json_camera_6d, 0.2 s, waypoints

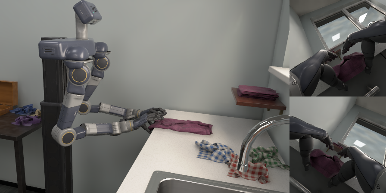R 67 165 1463, 88 42 24, 47 -87 -17, 96, tips 15 -10 124, 21 102 126, 4 104 125, -12 105 122, -28 103 103. L 84 149 1527, 71 58 -41, -38 80 47, 96, tips 15 10 123, 21 -104 125, 4 -104 125, -13 -104 121, -28 -103 103. Base. Camera 1442, 5 -97 -25
{"right": {"position": [0.067, 0.165, 1.463], "rotation": [-0.134, -0.260, 0.956, 0.465, -0.869, -0.171], "gripper": 0.096, "thumb": [0.015, -0.010, 0.124], "index": [0.021, 0.102, 0.126], "middle": [0.004, 0.104, 0.125], "ring": [-0.012, 0.105, 0.122], "little": [-0.028, 0.103, 0.103]}, "left": {"position": [0.084, 0.149, 1.527], "rotation": [-0.597, 0.178, -0.782, -0.380, 0.796, 0.471], "gripper": 0.096, "thumb": [0.015, 0.010, 0.123], "index": [0.021, -0.104, 0.125], "middle": [0.004, -0.104, 0.125], "ring": [-0.013, -0.104, 0.121], "little": [-0.028, -0.103, 0.103]}, "base": [0.000, 0.000, 0.000]}

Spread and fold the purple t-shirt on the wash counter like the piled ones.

{"right": {"position": [0.062, 0.154, 1.461], "rotation": [-0.134, -0.261, 0.956, 0.465, -0.868, -0.171], "gripper": 0.096, "thumb": [0.015, -0.011, 0.124], "index": [0.021, 0.104, 0.125], "middle": [0.004, 0.104, 0.125], "ring": [-0.012, 0.105, 0.122], "little": [-0.028, 0.103, 0.103]}, "left": {"position": [0.079, 0.138, 1.526], "rotation": [-0.597, 0.177, -0.782, -0.380, 0.797, 0.470], "gripper": 0.096, "thumb": [0.015, 0.010, 0.123], "index": [0.021, -0.104, 0.124], "middle": [0.004, -0.105, 0.125], "ring": [-0.013, -0.104, 0.121], "little": [-0.028, -0.103, 0.103]}, "base": [0.000, 0.000, 0.000]}
